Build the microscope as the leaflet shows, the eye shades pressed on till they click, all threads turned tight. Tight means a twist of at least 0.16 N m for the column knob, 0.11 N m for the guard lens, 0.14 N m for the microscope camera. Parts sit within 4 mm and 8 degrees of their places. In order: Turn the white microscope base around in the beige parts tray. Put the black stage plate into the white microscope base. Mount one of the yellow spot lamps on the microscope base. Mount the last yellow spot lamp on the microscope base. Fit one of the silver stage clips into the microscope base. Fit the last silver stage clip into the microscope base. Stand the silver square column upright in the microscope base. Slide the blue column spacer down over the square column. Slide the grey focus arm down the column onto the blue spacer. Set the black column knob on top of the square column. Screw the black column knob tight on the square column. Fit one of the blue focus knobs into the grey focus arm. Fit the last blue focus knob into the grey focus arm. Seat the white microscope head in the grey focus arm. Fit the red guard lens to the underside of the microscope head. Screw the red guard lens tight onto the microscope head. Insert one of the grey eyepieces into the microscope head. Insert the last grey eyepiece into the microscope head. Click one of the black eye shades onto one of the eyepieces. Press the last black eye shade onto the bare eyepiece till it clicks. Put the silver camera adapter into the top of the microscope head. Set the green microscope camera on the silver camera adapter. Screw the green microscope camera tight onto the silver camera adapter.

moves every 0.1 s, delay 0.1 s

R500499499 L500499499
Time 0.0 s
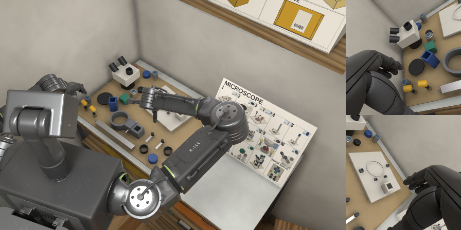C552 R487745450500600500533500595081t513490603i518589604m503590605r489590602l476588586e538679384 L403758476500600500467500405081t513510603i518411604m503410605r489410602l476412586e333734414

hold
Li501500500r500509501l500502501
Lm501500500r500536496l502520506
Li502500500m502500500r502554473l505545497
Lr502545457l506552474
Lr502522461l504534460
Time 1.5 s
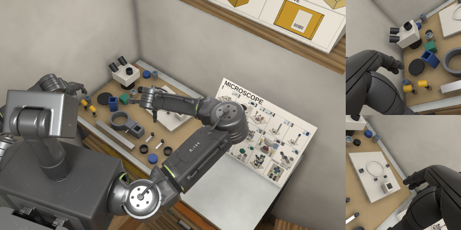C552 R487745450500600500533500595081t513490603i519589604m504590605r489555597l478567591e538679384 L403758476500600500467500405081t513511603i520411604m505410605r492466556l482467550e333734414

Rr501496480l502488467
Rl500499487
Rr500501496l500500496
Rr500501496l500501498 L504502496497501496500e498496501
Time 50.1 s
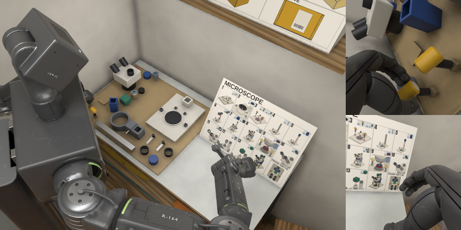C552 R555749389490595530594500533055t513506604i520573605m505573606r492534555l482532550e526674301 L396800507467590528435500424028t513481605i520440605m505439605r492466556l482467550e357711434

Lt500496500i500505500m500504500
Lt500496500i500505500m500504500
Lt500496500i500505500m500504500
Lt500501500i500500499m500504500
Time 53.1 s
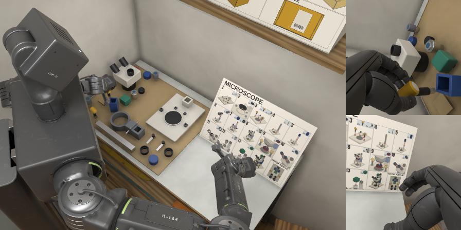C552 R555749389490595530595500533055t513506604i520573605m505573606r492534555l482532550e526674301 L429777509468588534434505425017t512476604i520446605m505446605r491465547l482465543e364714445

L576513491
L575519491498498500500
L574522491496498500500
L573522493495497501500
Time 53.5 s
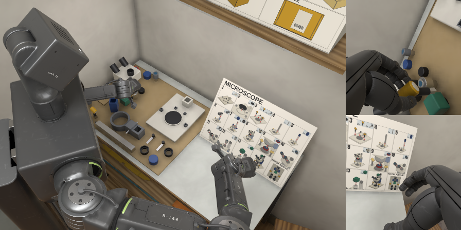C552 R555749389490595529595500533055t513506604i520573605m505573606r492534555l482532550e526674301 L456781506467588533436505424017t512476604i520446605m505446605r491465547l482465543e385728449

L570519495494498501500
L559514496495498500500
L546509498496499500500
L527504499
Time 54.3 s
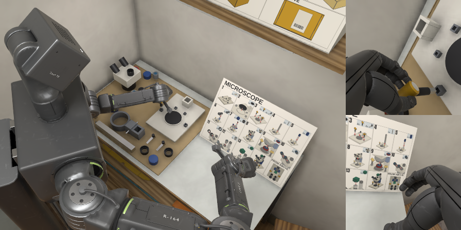C552 R555749389490595530595500533055t513506604i520573605m505573606r492534555l482532550e526674301 L487790503464590525439497421017t512476604i520446605m505446605r491465547l482465543e418736450

hold
L499501499
L498503499
L498505499
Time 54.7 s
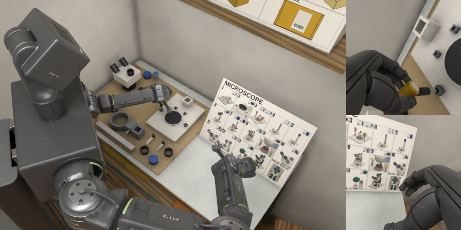C552 R555749389490595530594500533055t513506604i520573605m505573606r492534555l482532550e526674301 L487790503464590524439497421017t512476604i520446605m505446605r491465547l482465543e418736450

L498506499
L499506499
L499506499
L499505500
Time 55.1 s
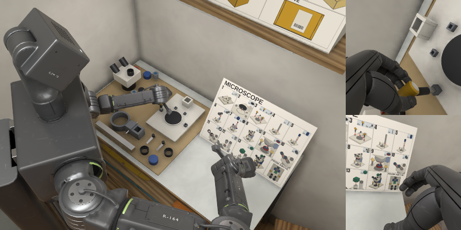C552 R555749389490595530594500533055t513506604i520573605m505573606r492534555l482532550e526674301 L487792503464590524439497421017t512476604i520446605m505446605r491465547l482465543e418736449

L499505500
L499505500
L499505499
L499504499
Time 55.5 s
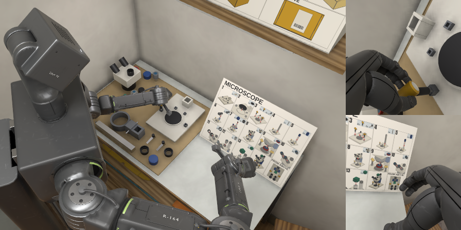C552 R555749389490595530594500533055t513506604i520573605m505573606r492534555l482532550e526674301 L487795503464590524439497421017t512476604i520446605m505446605r491465547l482465543e418736449

hold
hold
hold
L499501500500499500500t501492498i500504499m500503499
Lt500501500i500501500m500501500
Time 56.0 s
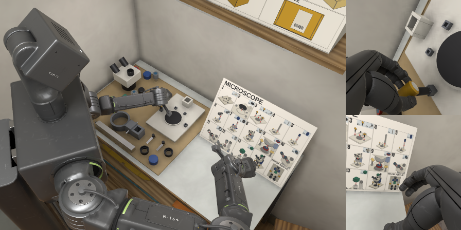C552 R555749389490595530594500533055t513506604i520573605m505573606r492534555l482532550e526674301 L487795503464590524439497421017t512476604i520446605m505446605r491465547l482465543e419736449

Li500499500m500499500
Lt500501500i500498500m500498500
Lt500501500i500497500m500497500
Lt500502500i500497500m500497500
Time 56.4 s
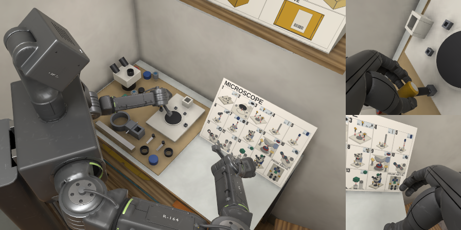C552 R555749389490595530594500533055t513506604i520573605m505573606r492534555l482532550e526674301 L487796503464590524440497420020t512478605i520445606m505445605r491465547l482465543e419736449

Lt501506500i500494500m500494500r500501503l500500502
Lt501505500m500496500l500501503
Lr500501506l500502505
Lm501499500
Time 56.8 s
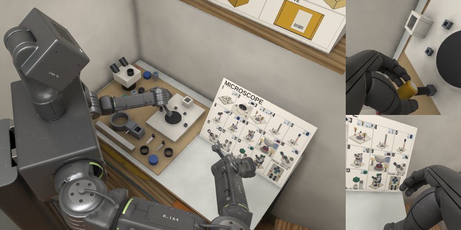C552 R555749389490595530594500533055t513506604i520573605m505573606r492534555l482532550e526674301 L487796503464590524439497420030t512482605i520440606m505439605r491466549l482465544e419736449

L501492498l500500503
L505481495r500500502l501500501
L501469486498501500500t500505500i500495500m500495500r500500502l501500501
L488462475493502499500m500494500l500500501
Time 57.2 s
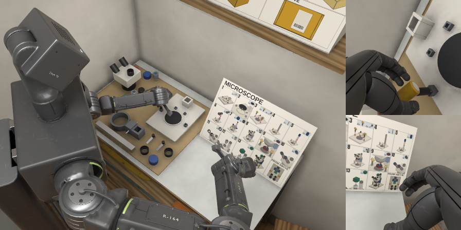C552 R555749389490595530594500533055t513506604i520573605m505573606r492534555l482532550e526674301 L487793503464590524439497420032t513483605i520438606m506438605r491466553l482467548e419736449

L473462468489503499500l500500501
L465465467487504499500i500498500r500500501l500500501e462502484
L458472472487506499500t500501500e468507465
L452480477486509499500e472509451
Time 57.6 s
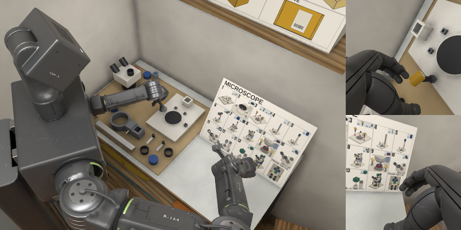C552 R555749389490595530594500533055t513506604i520573605m505573606r492534555l482532550e526674301 L481781493466593516437490423042t513488605i520434606m506433605r491466555l482467549e409736446

L442491485486515500500e468505450
L433503494487523500500e451493471
L429515504489531500500e436479495
L431523512492537500500
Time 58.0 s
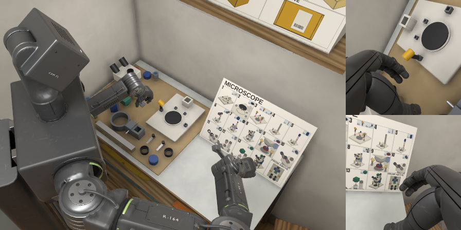C552 R555749389490595530594500533055t513506604i520573605m505573606r492534555l482532550e526674301 L463777487469595506425479437043t513488605i520433606m506432605r491466555l482467550e396738431

L437526516495539500500
L444526517498540500500
L449523514500540501500
L453520511502541502500
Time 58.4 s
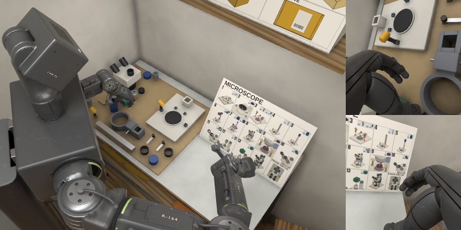C552 R555748389490595530594500533055t513506604i520573605m505573606r492534555l482532550e526674301 L441785492472595513406475478043t513488605i520433606m506432605r491466556l482467550e374726439

L454517507504541503500e473462527
L454514504505541504500e479466522
L454509500506540505500
L454504495507538507500
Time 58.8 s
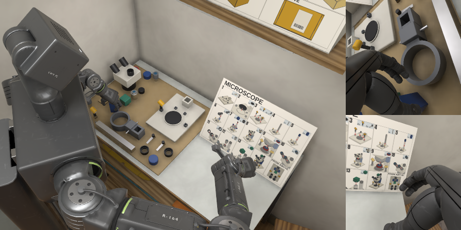C552 R555749389490595530594500533055t513506604i520573605m505573606r492534555l482532550e526674301 L426792496479594528407472523043t513488605i520433606m506432605r491466556l482467550e363712448

L458500491507533508500e482474502
L464497489507526507500e484483491
L474496490505518506500e489493486
hold
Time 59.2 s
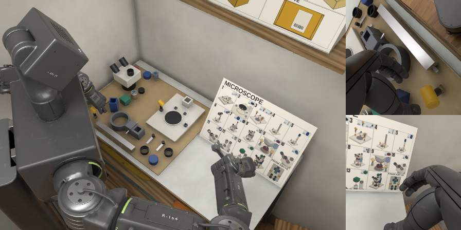C552 R555749389490595530594500533055t513506604i520573605m505573606r492534555l482532550e526674301 L411793495486589543426462555043t513488605i520433606m506432605r491466556l482467550e357703450

L494498497
hold
hold
hold
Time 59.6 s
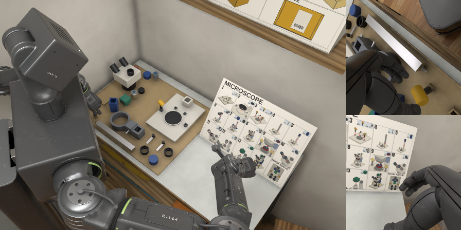C552 R555749389490595530594500533055t513506604i520573605m505573606r492534555l482532550e526674301 L408792494487588546432458560043t513488605i520433606m506432605r491466556l482467550e355702447

L499510503
L498519507
L497522510
L497518509
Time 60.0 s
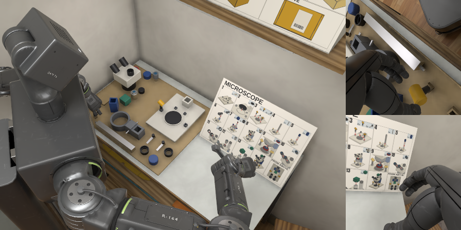C552 R555748389490595530594500533055t513506604i520573605m505573606r492534555l482532550e526674301 L408795495487588546432459560043t513488605i520433606m506432605r491466556l482467550e357704448

L498510505
hold
L499500499
Lt500497500i500503500m500502500
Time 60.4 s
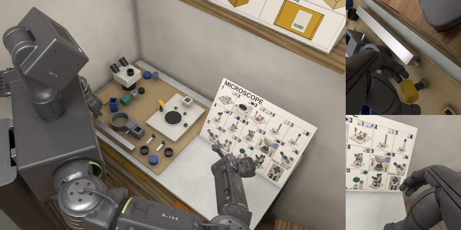C552 R555749389490595529594500533055t513506604i520573605m505573606r492534555l482532550e526674301 L407800497487588546432459560043t513488605i520433606m506432605r491466556l482467550e359706450

Lt500495500i500505500m500505500
Lt500495500i500505500
Lt500495500i500506500m500505500
Lt500496500i500506500m500504500
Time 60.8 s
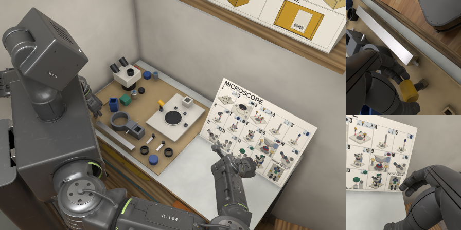C552 R555749389490595530594500533055t513506604i520573605m505573606r492534555l482532550e526674301 L407800497487588546432459560035t513485605i520437606m506436605r491466556l482467550e359706450

Lt500496500i500506500m500504500
Lt500495500i500506500m500504501
Lt500500499i500501500m500504501
Lm500505500
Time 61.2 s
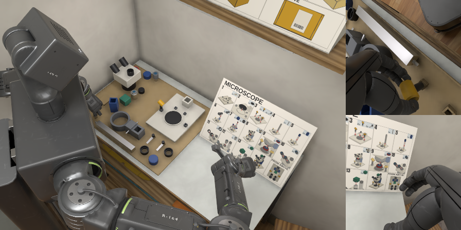C552 R555749389490595530594500533055t513506604i520573605m505573606r492534555l482532550e526674301 L407800497487588546432459560028t513482605i520442606m506441605r491466556l482467550e359706450

Lt500494499i499505499m500502499
Lt501487498i499508498m500503498r500500498l500500499
Lt501481496i499510497m499505497l501500498
Lr500500497
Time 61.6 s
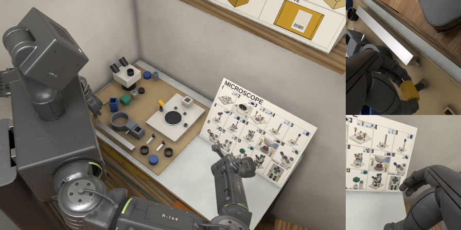C552 R555749389490595530594500533055t513506604i520573605m505573606r492534555l482532550e526674301 L407800497487588546432459560026t512482605i520443606m506443605r491466555l482467550e359706450

Lm499506498l501500498
Lr500500498l500500498
L500494499r500500498
L500488499
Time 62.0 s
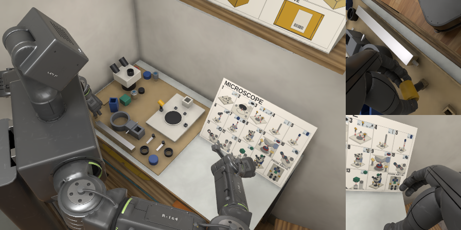C552 R555749389490595530594500533055t513506604i520573605m505573606r492534555l482532550e526674301 L407800497487588546432459560025t512481604i520443605m505442605r492466552l482467547e359706450

L500480499t503483496r500500498l500499498
L499478499e492492494
L499482499e494496493
Li498510498r500499498l500499498e497500494
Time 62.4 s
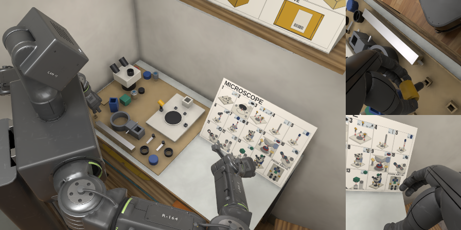C552 R555749389490595530594500533055t513506604i520573605m505573606r492534555l482532550e526674301 L407793497487588546432459560025t512480605i520443606m505442605r492467550l482466545e357703449

hold
hold
hold
L506494500497491498500t502484496i499511497r500499499
